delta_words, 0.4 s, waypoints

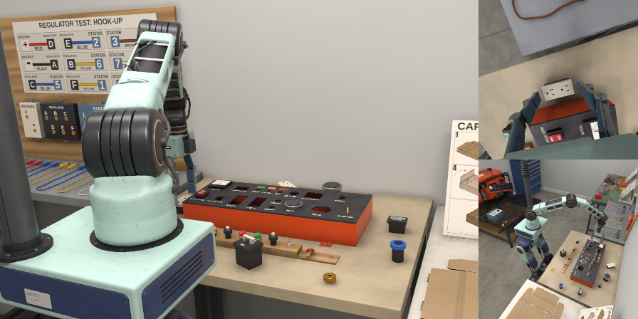R -197 508 1407, 0 100 0, 45 0 89, 88. Base. Camera 560, -2 28 96, 100 6 0

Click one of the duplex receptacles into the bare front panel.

R left 1 down 8 tipaway 0 close 29 B500500500
